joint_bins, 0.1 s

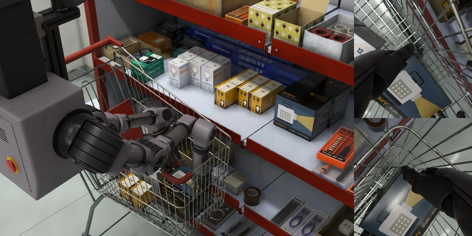R joints 40 -17 39 -4 -84 104, 577 -49 225, -4 70 -71, -8 -71 -70, 35, tips 67 89 86, 29 133 107, 5 146 110, -19 135 107, -43 115 93. L joints 42 -12 32 22 -71 89, 591 3 219, -1 -92 -38, -4 -38 92, 28, tips 56 -104 74, 30 -140 101, 5 -153 102, -20 -145 97, -44 -119 89. Torso joints 375. Base. Camera -452 -921 1417, 60 55 -57, 66 -75 -3

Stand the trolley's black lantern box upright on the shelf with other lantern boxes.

128 128 128 128 128 128 83 127 129 127 128 128 128 128 128 128 128 126 129 128 128 128 128 128 128 128 128 128 75 128 128 128 128 128 128 128 128 128 128 128 128 128 128 128 128 128 128 128
